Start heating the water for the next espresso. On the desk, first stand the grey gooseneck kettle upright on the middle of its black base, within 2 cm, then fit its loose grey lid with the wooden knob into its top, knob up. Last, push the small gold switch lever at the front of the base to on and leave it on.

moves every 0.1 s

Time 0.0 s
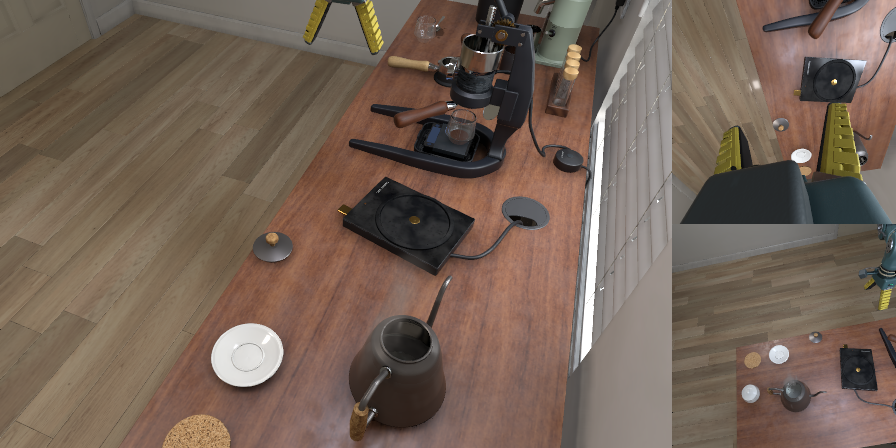C547 R507610470501600496595498470092e460577525

hold
B500498500
B500493500
B500485500
B501478500
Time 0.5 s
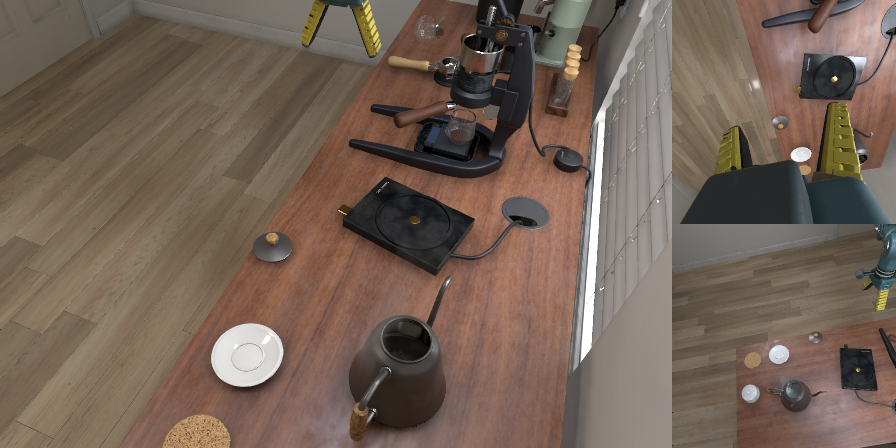C547 R505610467501600496595498470092e459577523

B501470500
B500464500
B501457499
B502452499
B501447500
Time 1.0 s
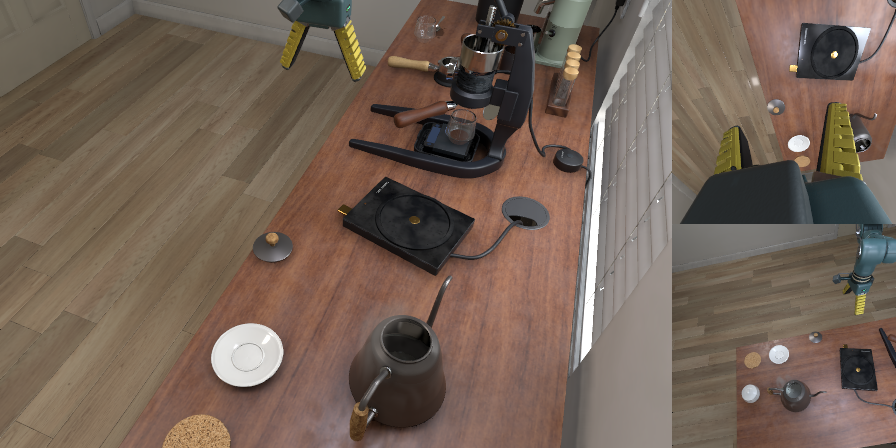C547 R498610448501600496595498470092e451577503

B501442500
B501438500
B501434500
B502432499
B502430499
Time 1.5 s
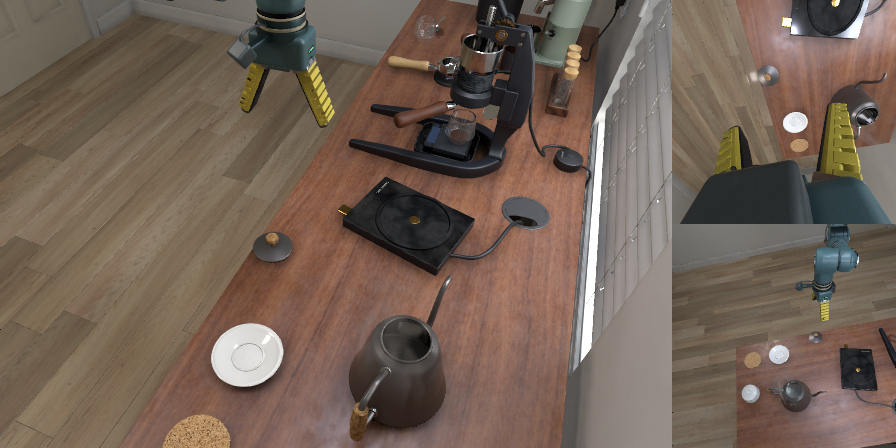C547 R484610413501600496595498470092e439577472

B502428500
B502428500
B501429499
B501430499
B502431500
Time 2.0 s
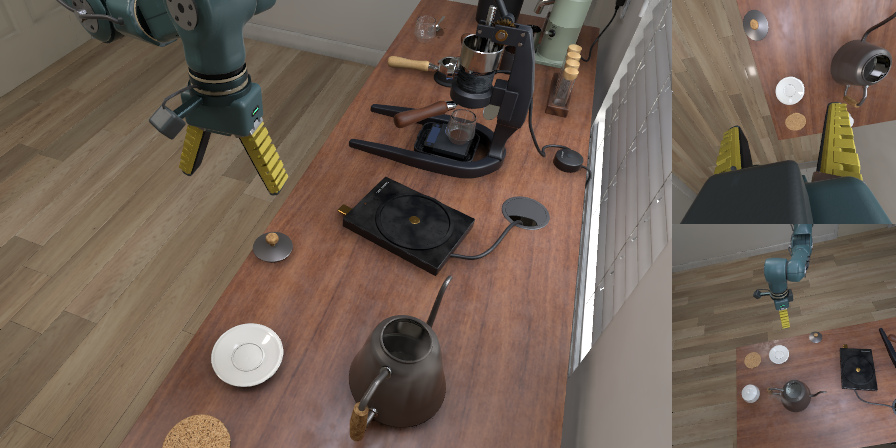C547 R469610377501600496595498470092e424577435

B502434500
B502438500
B502442499
B501446499
B501451500
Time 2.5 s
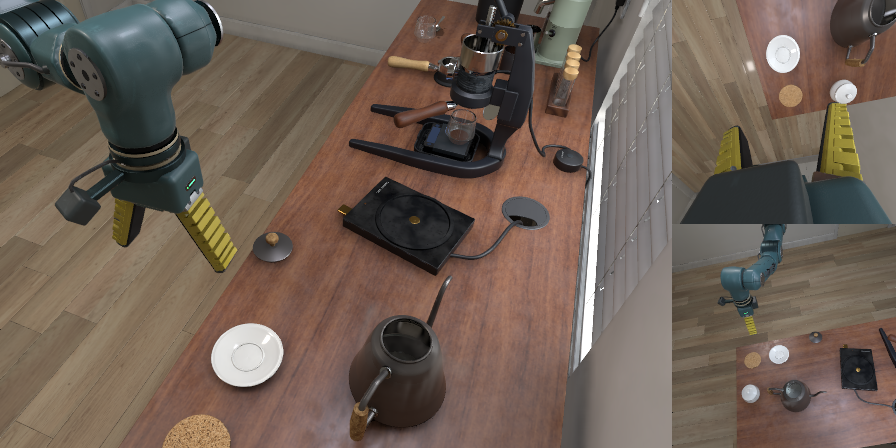C547 R457610346501600496595498469092e412577404

B501458500
B501464500
B501470500
B501477500
B500485500
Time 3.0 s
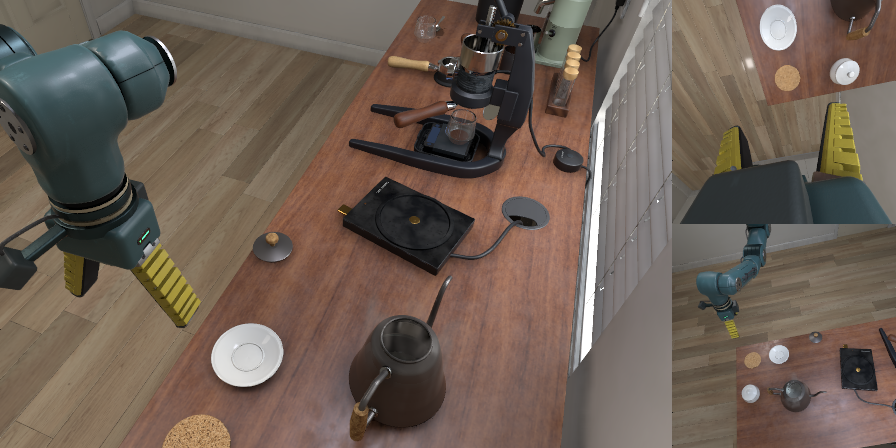C547 R452610331501600496595498469092e405577387

B500492500
hold
hold
hold
hold
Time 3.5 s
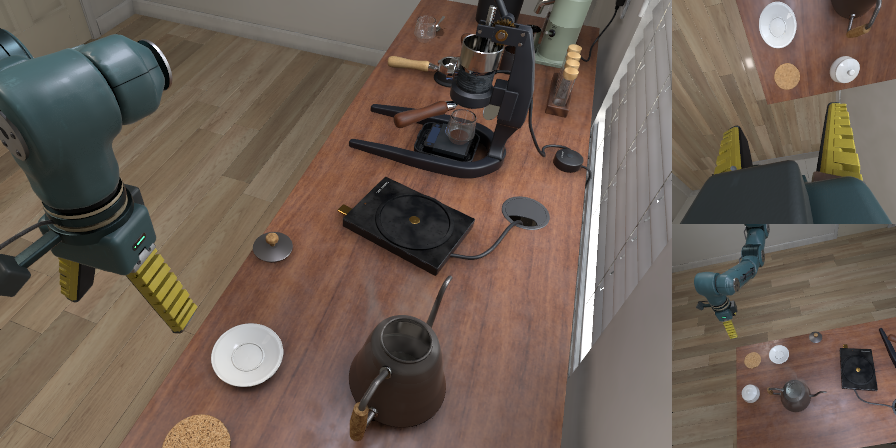C547 R451610330501600496595498469092e404577385

hold
R504506501501505499462
R509512503503511497500
R515518505505516495500
R518522506505521493500
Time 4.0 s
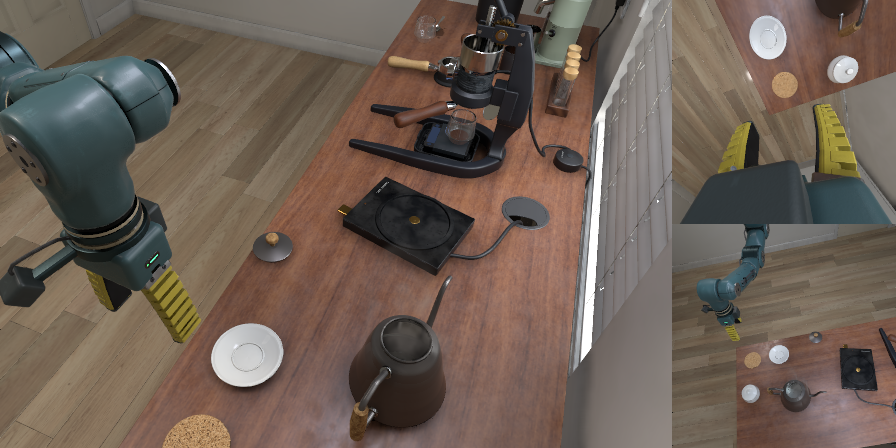C547 R456616331505600501588496452064e405578385

R521526507506524492500
R523529507507526492500
R524529506507527491500
R524529507507528491500
R523530508507528491500
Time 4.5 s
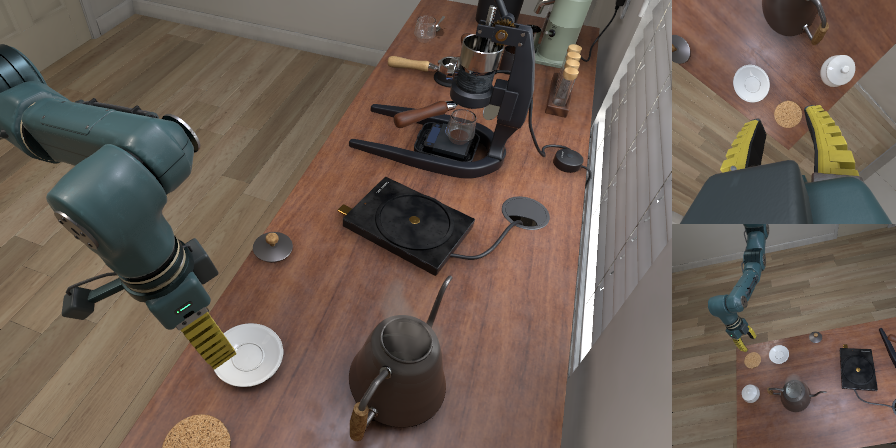C547 R468632335522597507553494415055e404583385

R524530507507527491500
R523530507507527491500
R524529507507528491500
R524529507507528491500
R524529506506528491500
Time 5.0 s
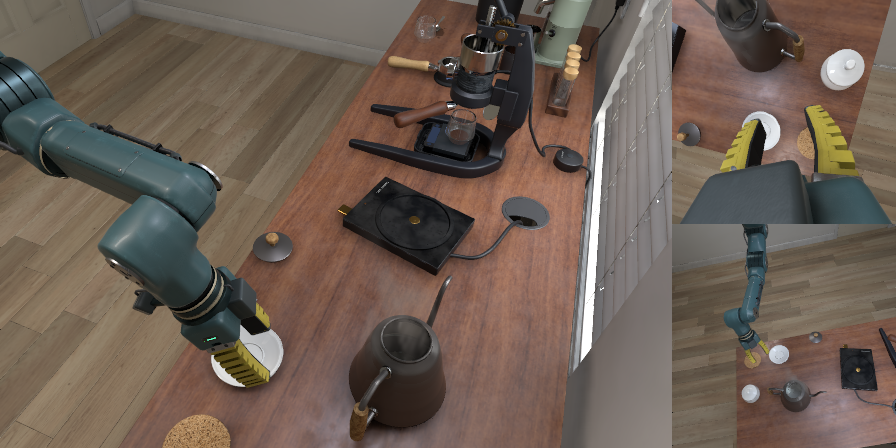C547 R480646338539592504508501400055e403588388

R524530506506527491500
R524531506507527491500
R527531502508527490500
R528532498508526490500
R526530493508522492500
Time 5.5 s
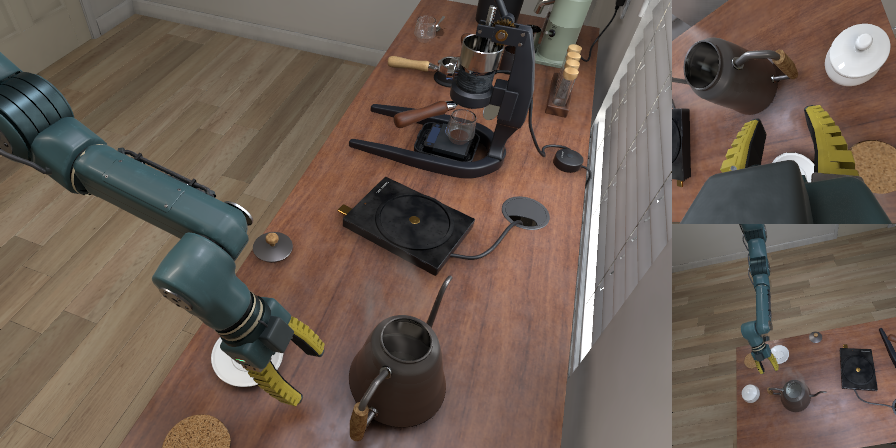C547 R495665340553584493457520412055e407593388

R524527491507517493500
R519520490505512494500
R512514492504508496500
R506507495502504498500
hold
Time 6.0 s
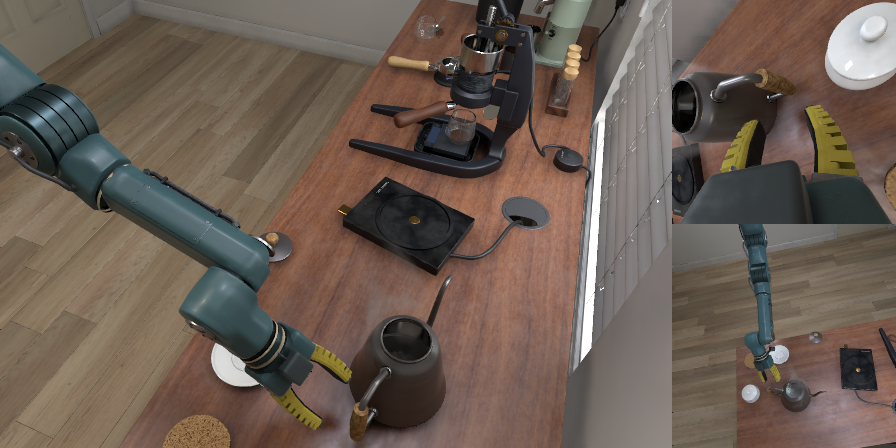C547 R503673336558581491445530422055e415595384

hold
hold
R507502496
R513506492
R517506489
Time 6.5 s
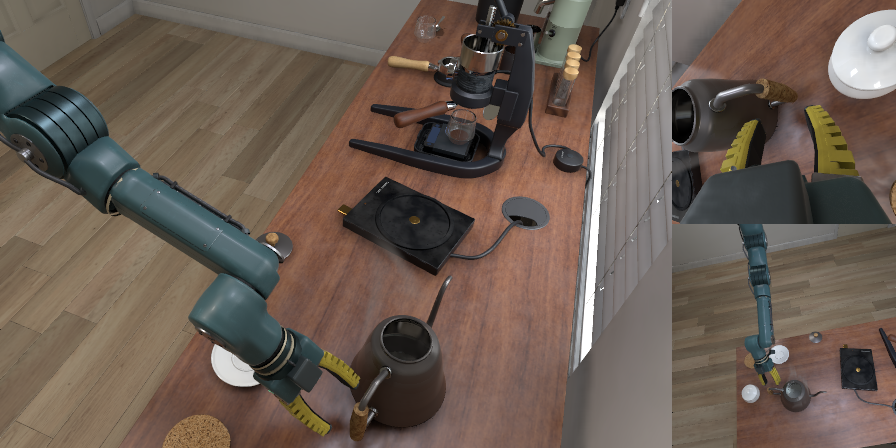C547 R506675334558581490445530422055e419594382

R515506489
R515505489
R515505489
R513505491
R511503493
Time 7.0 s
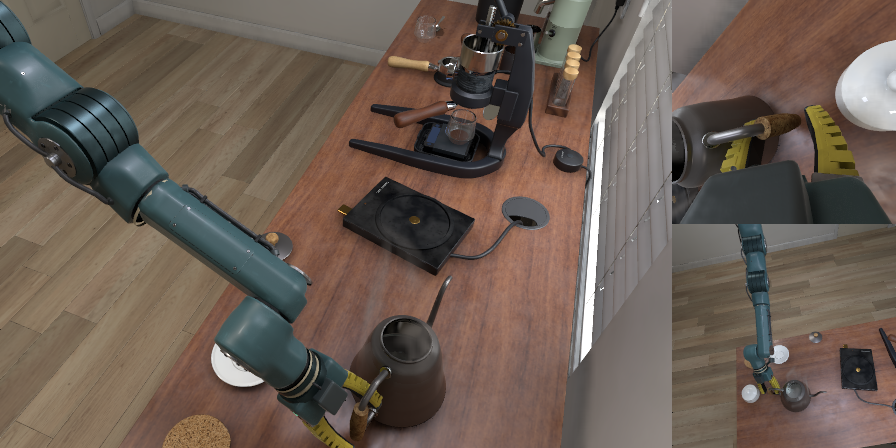C547 R514678328558581491445530422055e431590375

R506501496
hold
hold
R500500500500500500460
R501500500500500500460
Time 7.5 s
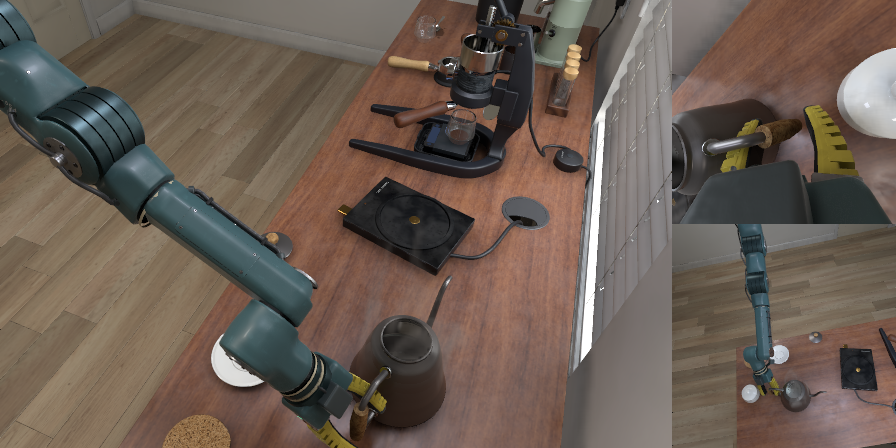C547 R515678327558581491445530422048e434589373

R500500500500500500460
R500500500500500500460
R500500501500500500470
hold
hold
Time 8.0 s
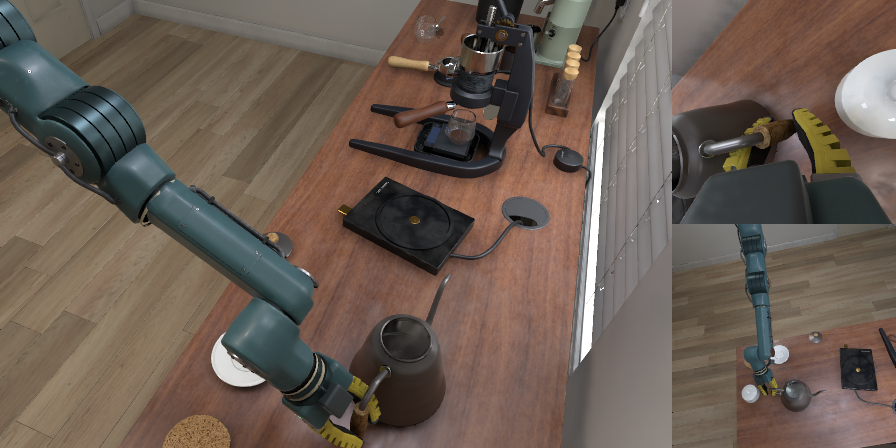C547 R515678327557582489445528421022e434589374

hold
hold
R501494501
R501487502
R502477502502499497500
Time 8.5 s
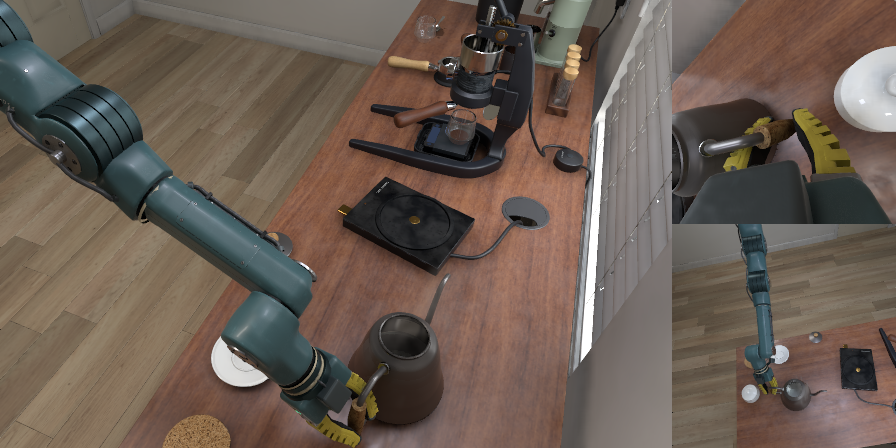C547 R514676328555583488445526421022e433589375

R502470503502498496500
R496467511503495497500
R490472520503491498500
R490480522503490498500
R492486520502491498500
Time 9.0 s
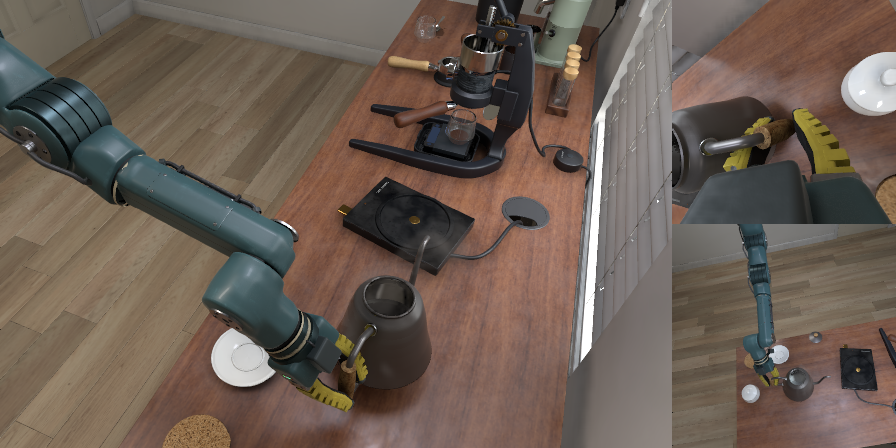C547 R509664336556583494455524414022e421591381

R494488516502493498500
R496491513503494498500
R499494506
hold
hold
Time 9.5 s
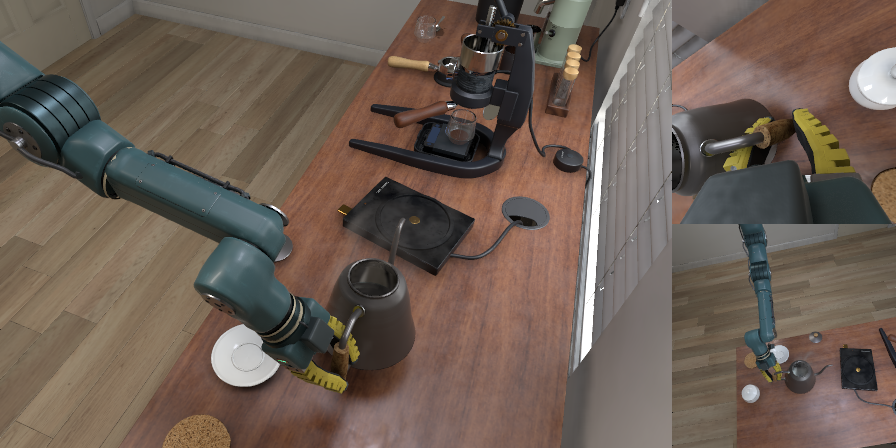C547 R508662341556583496461522411022e417592384

hold
hold
R501497500
R502497500
hold
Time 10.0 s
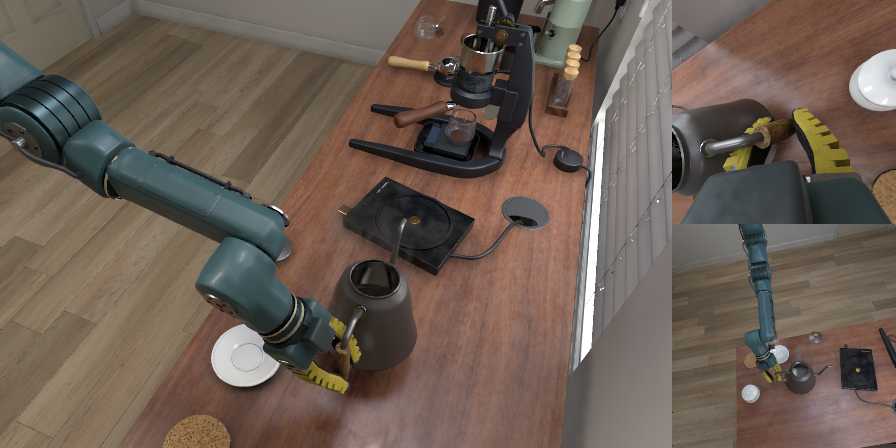C547 R508662340557582496461523411022e417592384

hold
hold
B500503500
B500511500
B499523500
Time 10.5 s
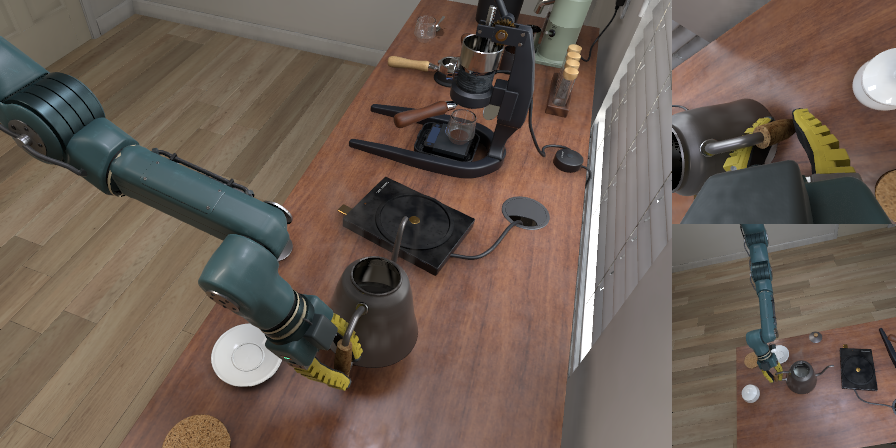C547 R509662343556582496461523411022e418592386

B499535500
B499545500
B498553500
B498559500
B499564500
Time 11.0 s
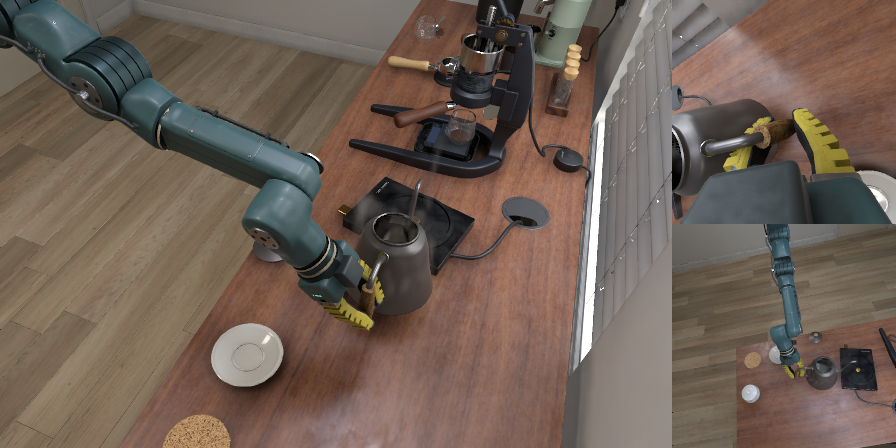C547 R519662369556582496461523411022e427592409

R501497501 B498565500
R501497501 B498564500
R499498500506500498500 B499561500
B498557500
B498549500
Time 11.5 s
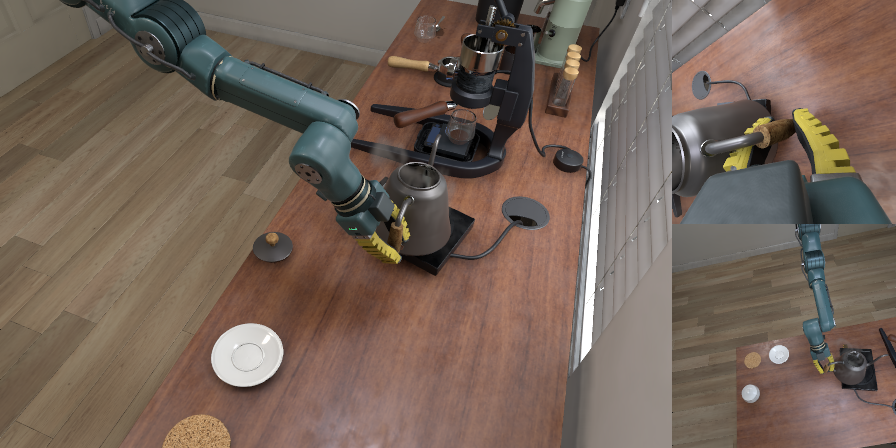C547 R532662400557582498461524411022e440592440

R499498500505500498500 B499540499
B500530499
B500518500
R500496499505500498500
hold
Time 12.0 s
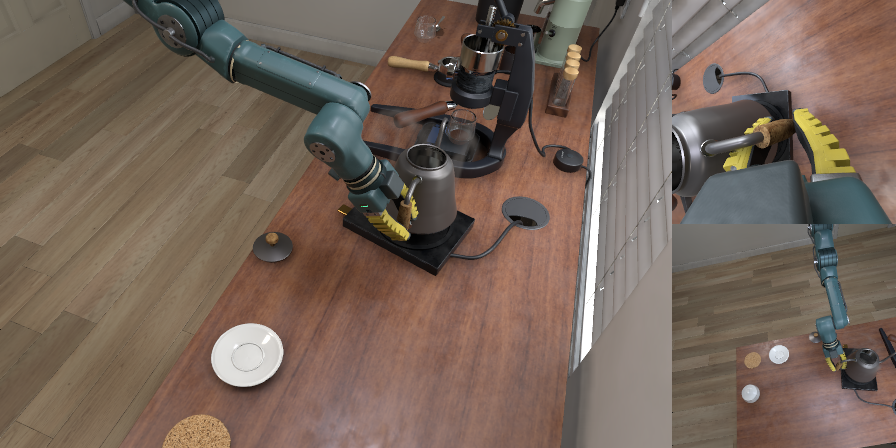C547 R535663410557582499462526411022e445592453

hold
hold
hold
hold
R501501502502500499500
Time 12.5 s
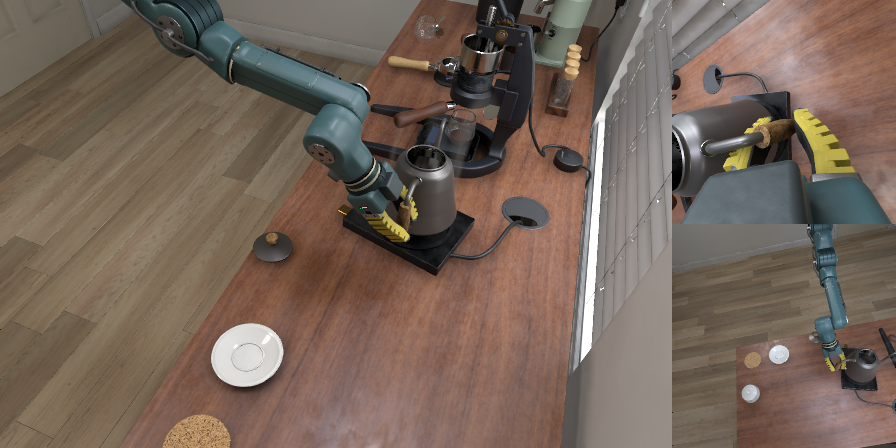C547 R536662410557582499462525411022e445592453

R501504504500500500500
R500507504
R501506501
R502503500
R501502501
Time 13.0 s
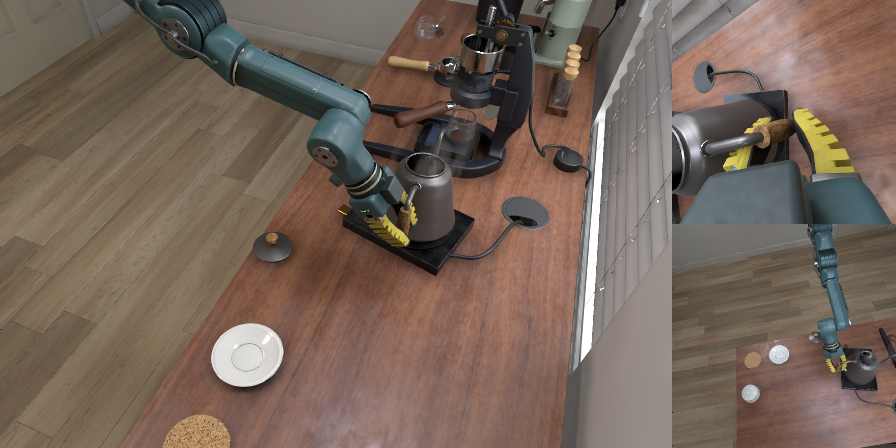C547 R536667411556582496461522410022e446593453

R500503501506500497500
R500504500507500497500
R500505499507500497500
R500504500507500497500
R499502501
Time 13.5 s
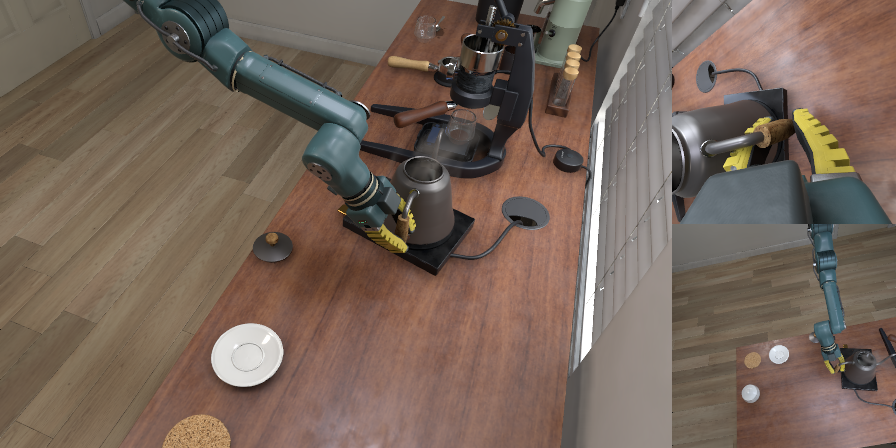C547 R536670410559581501462528412022e447593452

hold
hold
R501501502500500501538
hold
R499502502
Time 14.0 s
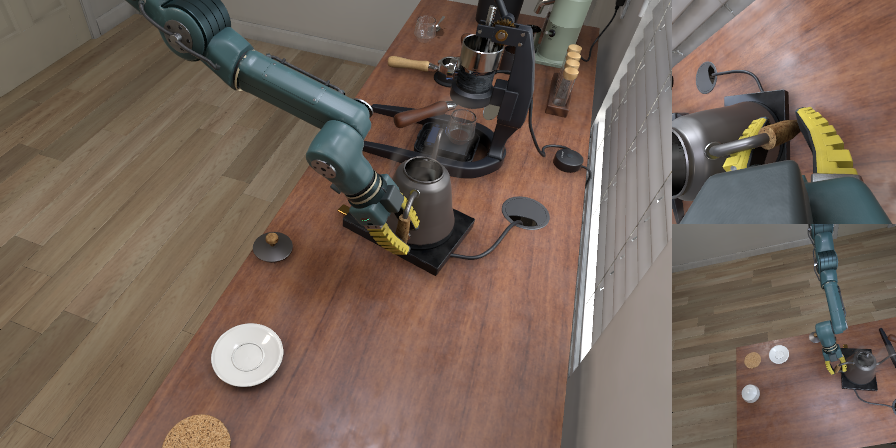C547 R537670410558581499462527411040e447593452

hold
hold
hold
R494501503500500500500
R485499506
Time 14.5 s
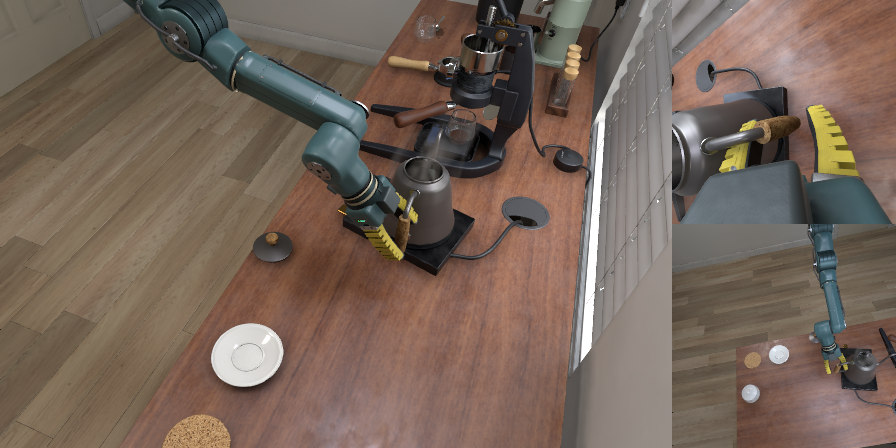C547 R534670411558581500462528412059e446593452

R476497510
R472495512
R470495512
R469496511499500501500
R465496510498500504488
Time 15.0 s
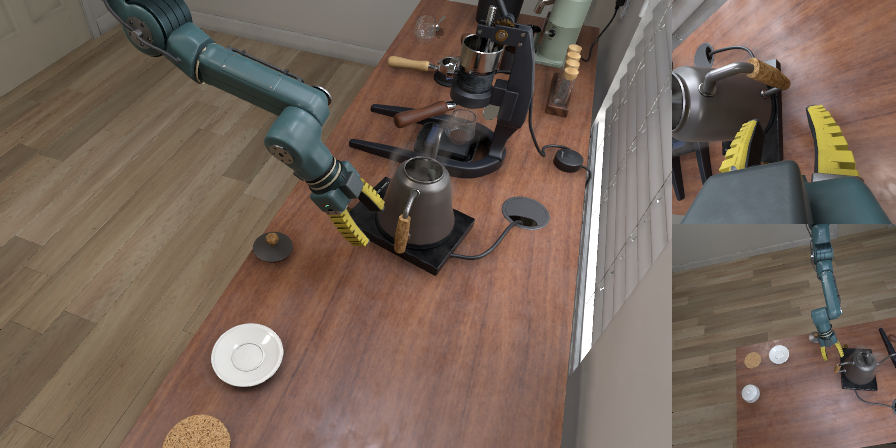C547 R518668417557582499461526412059e430595459

R459496509497500507500
R453497508496500509500
R448499508495500511500
R446503508495500512500
R447508508495500511500
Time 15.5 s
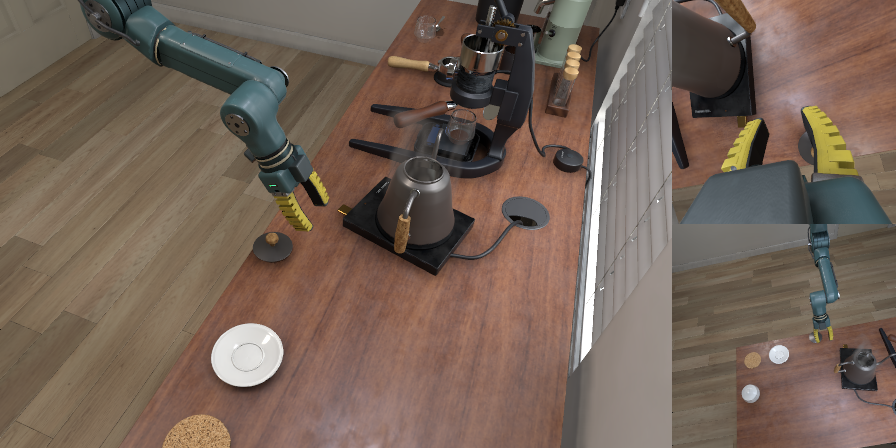C547 R492667422542591492458511410047e412593468

R450511507495500510500
R454513506496500509500
R463512505497500507500
R473509504498500505500
R484506502499500504500
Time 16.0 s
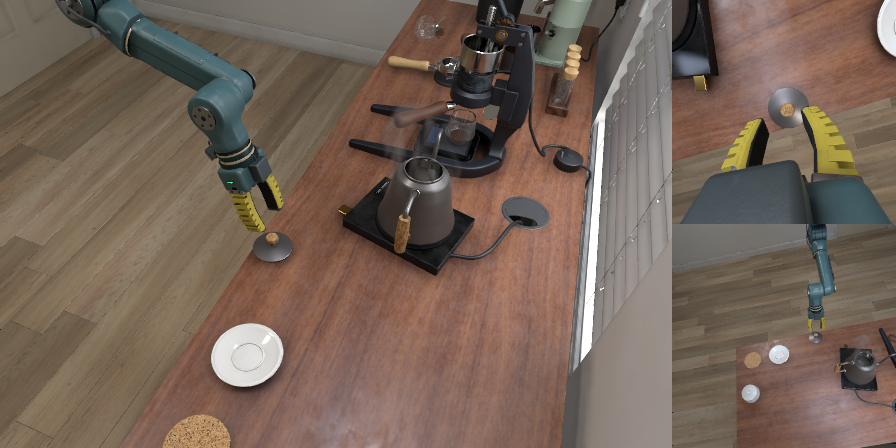C547 R472673425530595487457501410047e399590474

R494502500
Re495509502
Re495509501
hold
hold
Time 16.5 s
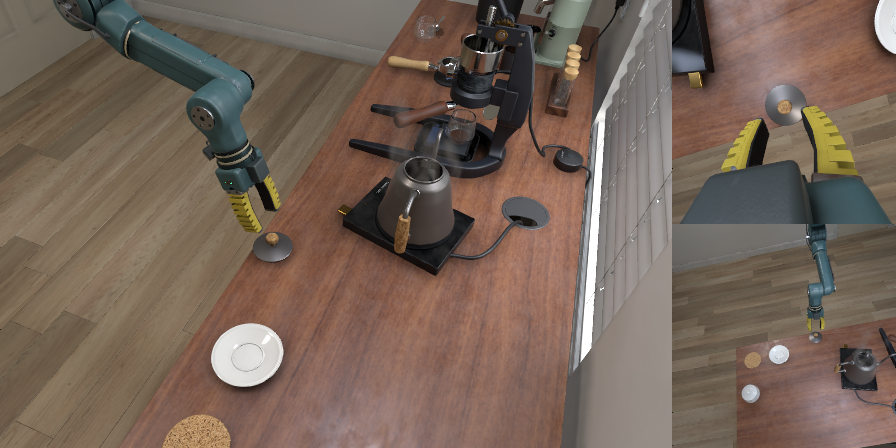C547 R471673424529595486457500410047e398592474

hold
hold
hold
R498500500
hold
hold
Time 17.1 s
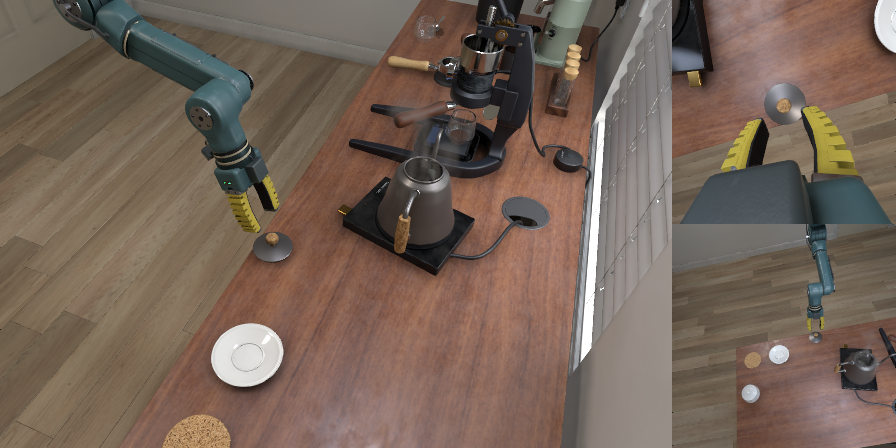C547 R470673424528595486457500410047e398592475

hold
hold
R503509498
R506519496
R508523496
R508522496
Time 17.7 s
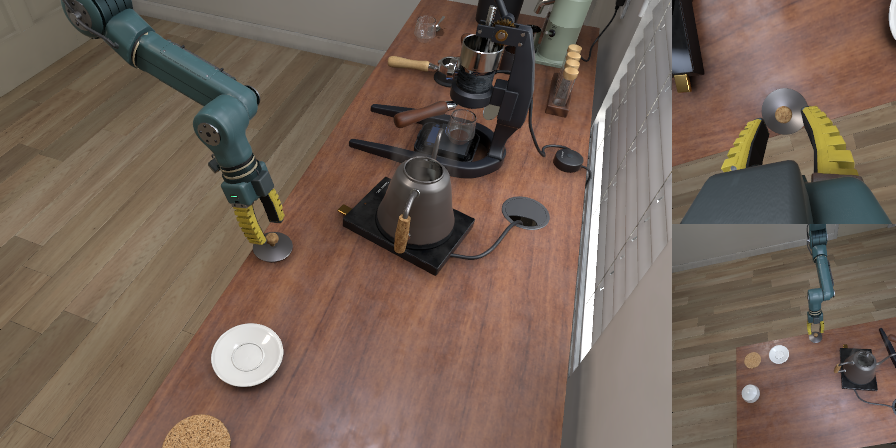C547 R473681423528595487457500410047e402595473

R506520497
R505516498
R502509499
R501503499
hold
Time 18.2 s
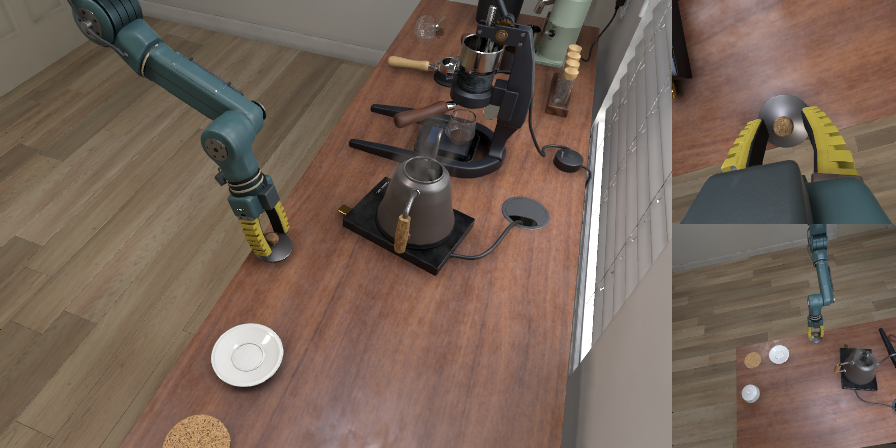C547 R475687422528595487457500410047e406598471

R500500500499500500460
R500500500499500500460
R500500501500500500460
R500499500500500500465
hold
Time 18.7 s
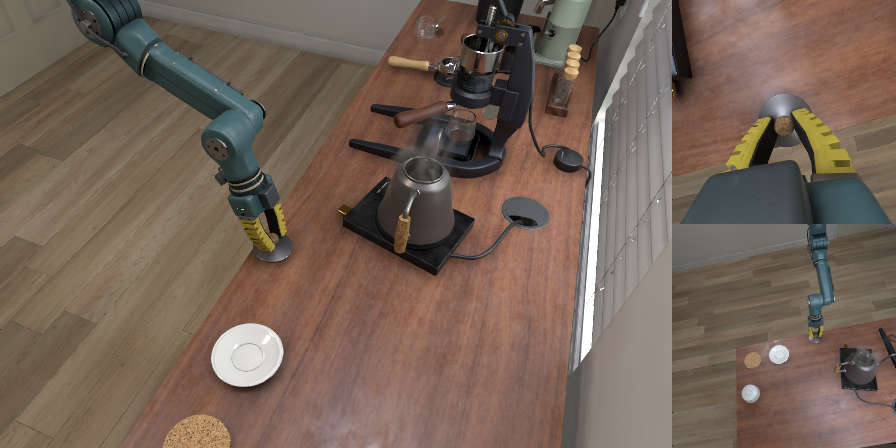C547 R475686422528595486457499410020e406598471

hold
hold
hold
R501491500
R502480500
R507470501500500499500
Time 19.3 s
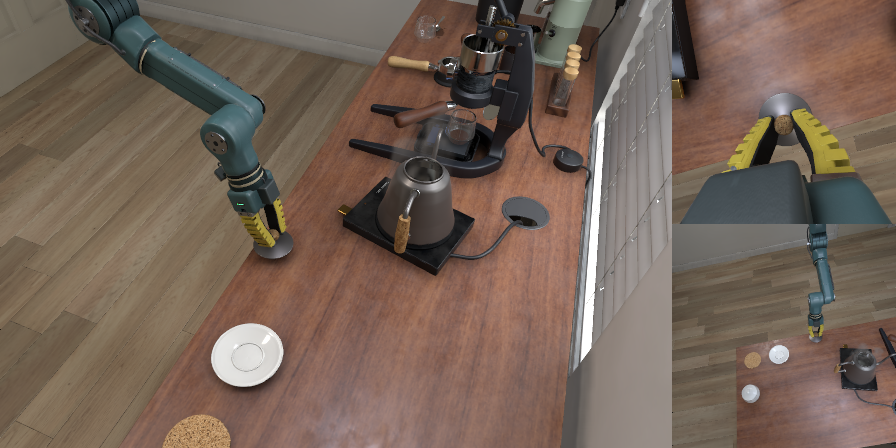C547 R475682422528595486457499410018e404596471

R514463503
R524461506500500499500
R532463507500500499500
R538466508499500498500
R540467509499500498500
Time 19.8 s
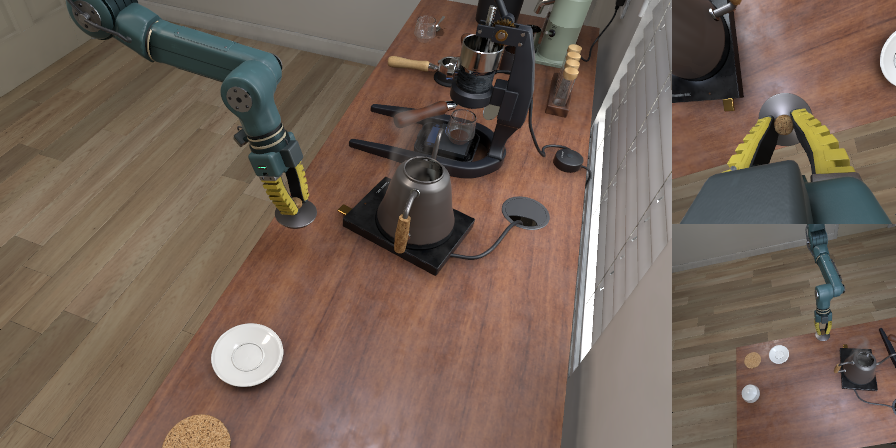C547 R486664425530594485457499410018e407594469

R539468510499499498500
R540467509499499498500
R540468509500500498500
R541470509500500498500
R544475510499499497500
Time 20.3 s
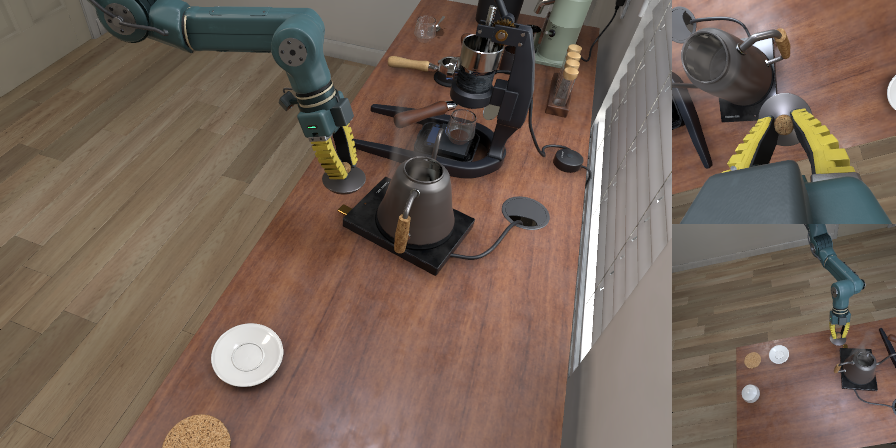C547 R508647430534593484457500410018e421592466

R547481511499499497500
R548490511
R548497511499500498500
R545501510499500497500
R538504509
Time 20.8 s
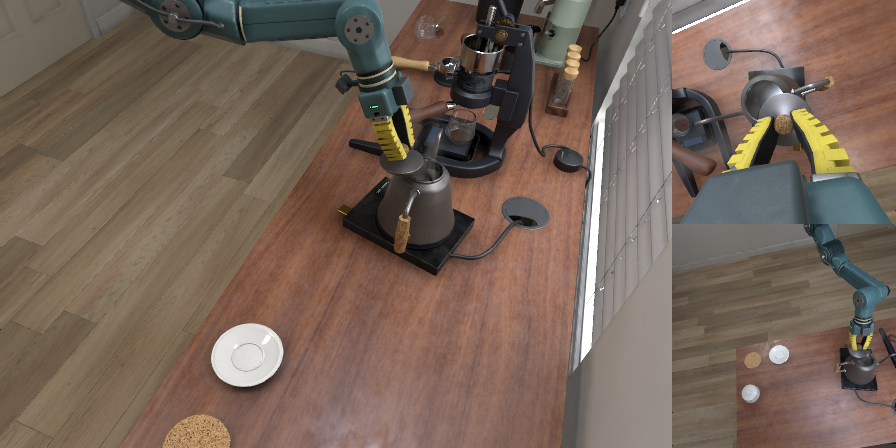C547 R536641436537591482458499409018e442590465

R529504507500499498500
R520504505
R509503502
R503501500
hold
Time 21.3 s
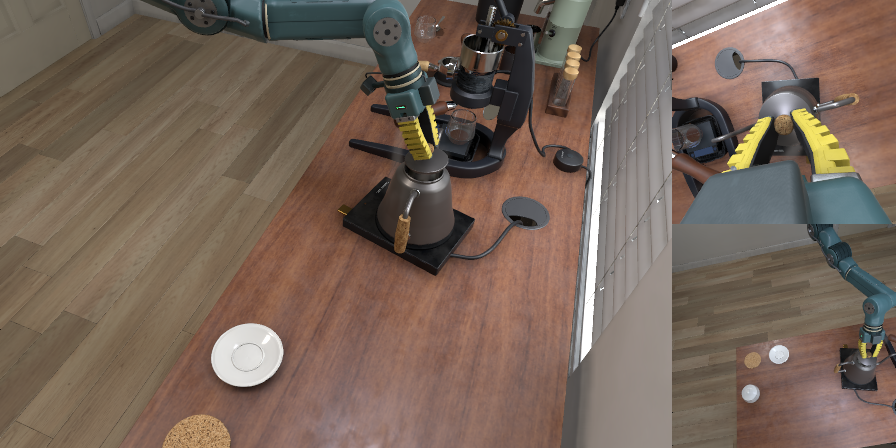C547 R545642438539590482459500409018e450588465

hold
hold
R499502500
R499505501
R499506501
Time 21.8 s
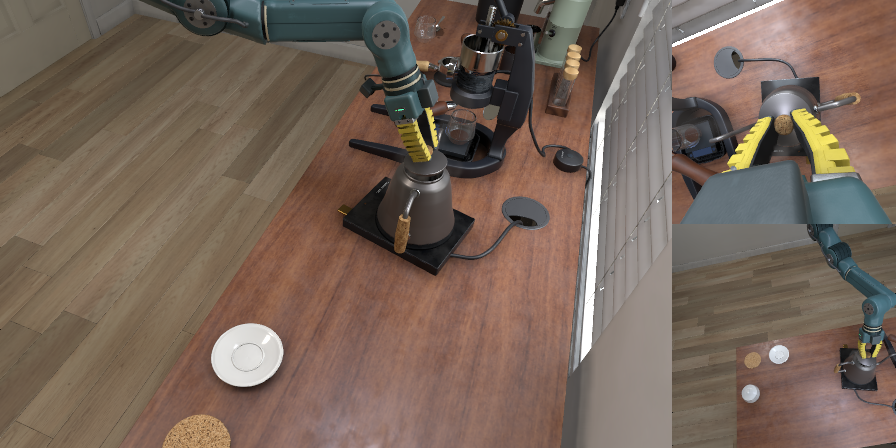C547 R545644438539590482459500409018e450589465

R500505500
R500505500
R498505500
R498504501500500501500
R499504501501500503500
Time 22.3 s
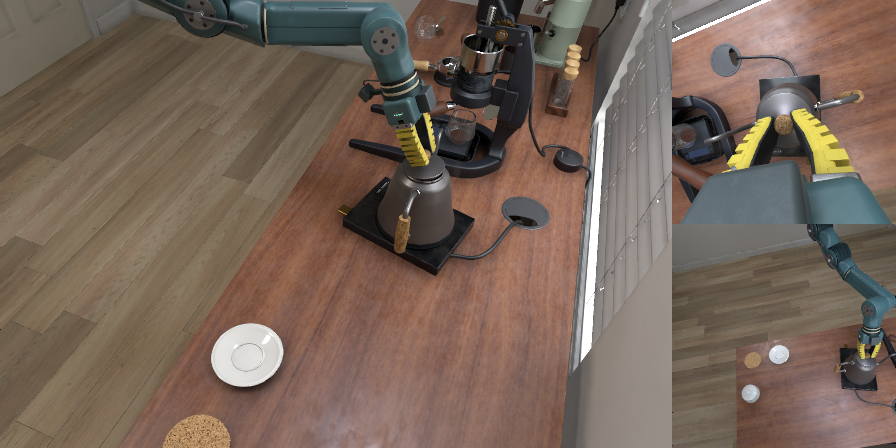C547 R545646439538591482458500409018e450589465

R500504500502500505500
R501504499503500506500
R502505499503500507500
R502504499502500505500
R501502499501500502500
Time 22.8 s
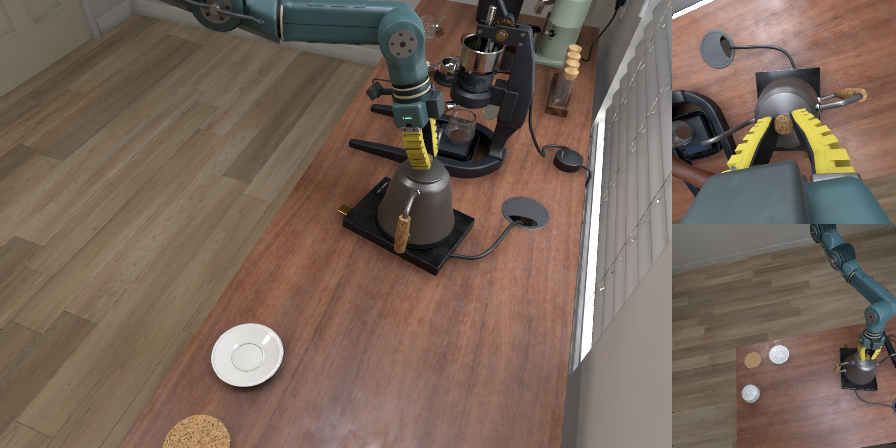C547 R546648438529595486459499409018e457586464

hold
hold
R499501500500500500533
hold
hold
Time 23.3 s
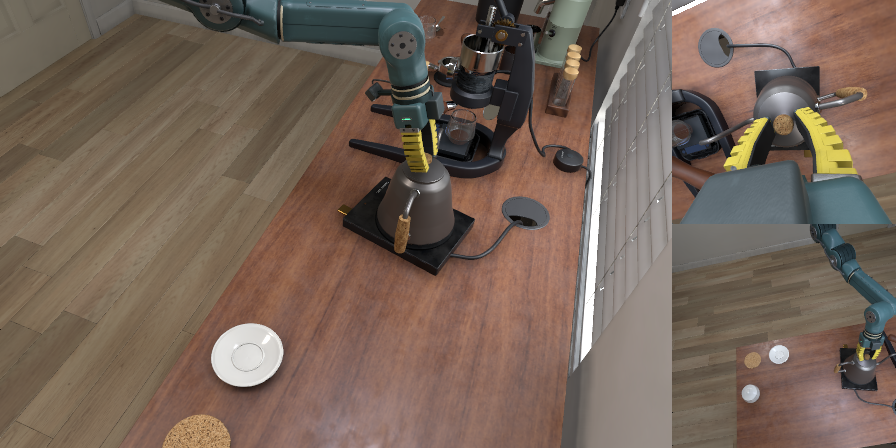C547 R545648438528595487459499409036e457586464

hold
hold
hold
R500497500
R500489500
